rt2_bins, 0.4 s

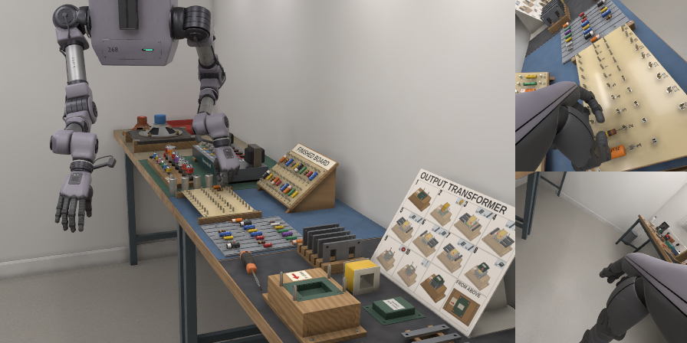R 620 -38 901, 0 -1 -100, 100 0 0, 96, tips 15 -12 123, 26 105 124, 5 106 125, -16 106 122, -40 102 103. L 86 309 856, -23 -17 -96, -79 -55 28, 4, tips 15 -33 108, 22 -61 110, 5 -44 67, -11 -41 60, -27 -38 55. Base. Camera 2290 503 1516, -96 -3 -27, -3 100 1

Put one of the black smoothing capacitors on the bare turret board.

0 128 128 128 128 128 128 0 128 128 128 128 128 128 128 128 128 128 128 128 128 128 128 154 136 130 121 116 85 242 128 128 128 128 128 128 128 129 131 128 128 132 128 128 130 128 128 128
